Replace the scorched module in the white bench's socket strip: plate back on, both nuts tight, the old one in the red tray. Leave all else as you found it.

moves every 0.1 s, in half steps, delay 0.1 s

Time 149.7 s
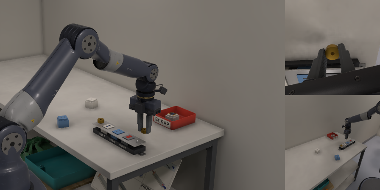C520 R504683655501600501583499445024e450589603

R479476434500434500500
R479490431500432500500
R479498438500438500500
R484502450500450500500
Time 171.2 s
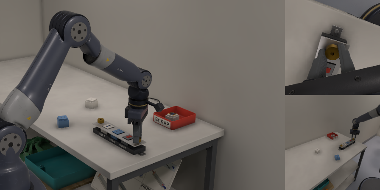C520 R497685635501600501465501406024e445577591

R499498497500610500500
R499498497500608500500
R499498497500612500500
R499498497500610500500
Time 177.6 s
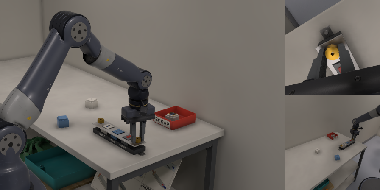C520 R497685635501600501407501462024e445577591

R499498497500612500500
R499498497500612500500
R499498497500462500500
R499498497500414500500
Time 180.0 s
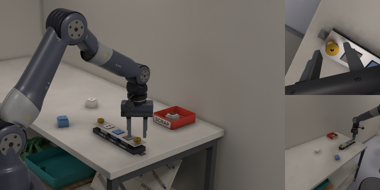C520 R497679634505600498400505500047e443575590

R477460483480436466500
R477470483478430465500
R477478483477430467500
R476480485476428469500
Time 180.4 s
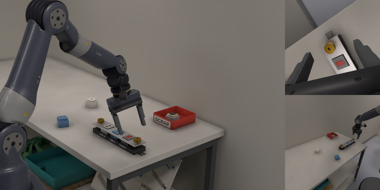C520 R492672631533594493416526452079e430567586

R475482486477428471500
R475482486476426473500
R473482487475426475500
R472484489476428478500
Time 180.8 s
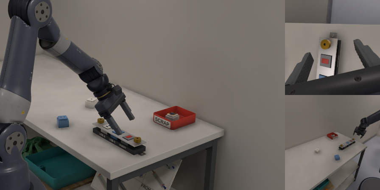C520 R487668628554584500455528415079e420562580

R471484491475424479500
R471484491477426480500
R473486492479436484500
R477490492482446488500
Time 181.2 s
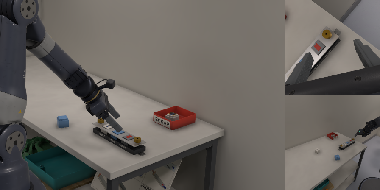C520 R481665627563576518512513402079e412558571

R485494494487464491500
R490496497494478494500
R496496498496490498500
R499498497
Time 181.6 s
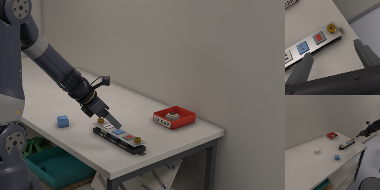C520 R477663626561573529543501410079e409557565

hold
hold
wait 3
R503502499
hold
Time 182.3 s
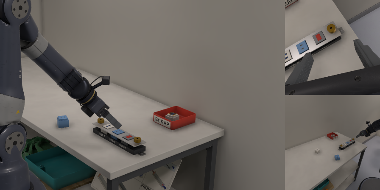C520 R477663625561574529542500409079e409557565

hold
hold
hold
hold
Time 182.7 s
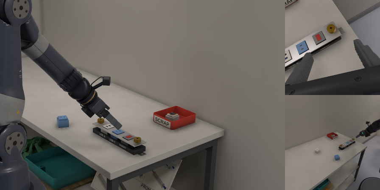C520 R477664626561574529542500409079e409557565

hold
hold
hold
hold
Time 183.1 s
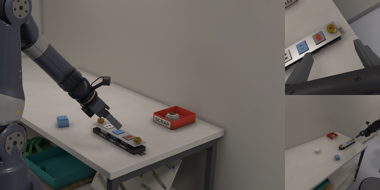C520 R477664625561574529542500409079e409557565

hold
hold
hold
hold
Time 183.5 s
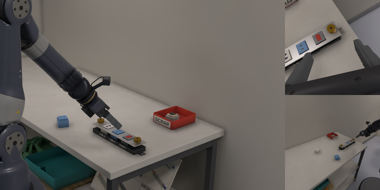C520 R477664625561574529542500409079e409557565

done
